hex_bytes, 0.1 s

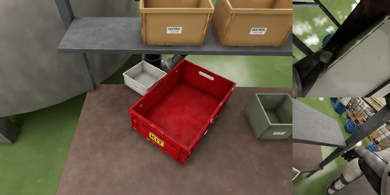R -208 412 1089, 0 100 0, -73 0 -68, 81, tips 13 -10 103, 18 89 104, 3 90 105, -11 90 102, -24 88 86. L 2 978 1034, -30 -88 -37, 56 -47 68, 24, tips 44 -88 63, 23 -121 81, 4 -129 86, -15 -122 82, -34 -103 71. Camera 1020, -1 77 64, 100 1 0

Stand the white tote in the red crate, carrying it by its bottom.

8008008008008008000008008008008008008008008008008008008008008008007EA838822800800800B17800800800800800800800800800800800800800800800
